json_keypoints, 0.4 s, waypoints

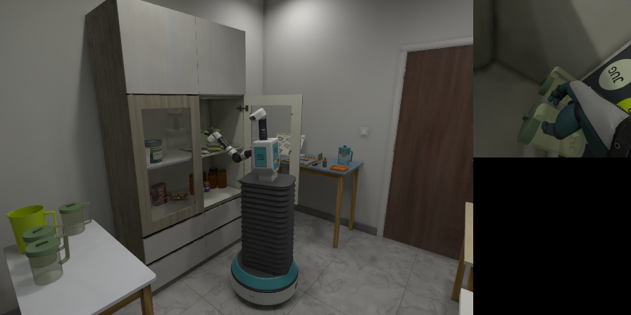R 759 -399 1233, 93 -34 10, -34 -94 -5, 44, tips 15 17 124, 24 76 125, 6 76 125, -10 40 66, -22 39 59. Base. Camera -583 1743 1558, 42 -88 -23, -90 -43 -1
{"arm": {"points": [646.8, -358.1, 1220.9, 769.7, -369.2, 1235.1, 748.1, -429.2, 1231.6], "thumb": [14.7, 17.3, 124.1], "index": [23.8, 76.0, 125.0], "middle": [6.4, 76.3, 125.1], "ring": [-9.9, 40.0, 65.7], "little": [-21.5, 38.9, 59.3]}, "base": [0.0, 0.0, 0.000]}

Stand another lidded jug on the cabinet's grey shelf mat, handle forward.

{"arm": {"points": [501.5, -379.7, 1207.6, 623.8, -396.8, 1220.7, 598.8, -456.1, 1218.5], "thumb": [14.8, 16.9, 124.1], "index": [23.7, 76.3, 125.0], "middle": [6.4, 76.8, 125.1], "ring": [-10.0, 40.1, 65.8], "little": [-21.1, 39.8, 58.7]}, "base": [0.1, -0.1, 0.000]}
